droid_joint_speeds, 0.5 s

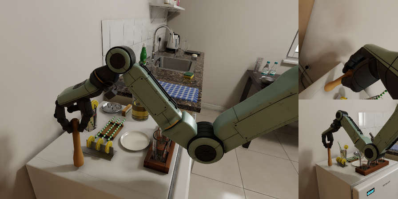R joints -3 33 101 10 -94 -13, 732 88 183, 8 0 -100, 94 35 8, 12, tips 20 39 148, 30 67 149, 8 74 149, -14 52 68. Torso joints 646. Camera 407 459 527, 22 -87 -45, -95 -29 9

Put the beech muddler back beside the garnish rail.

[-0.01, -0.04, -0.02, -0.01, 0.05, 0.01, 1.00, 0.000, 0.000, 0.000, 0.000, 0.000, 0.000, 0.000, 0.000, 0.000, 0.000, 0.000, 0.000, 0.000]
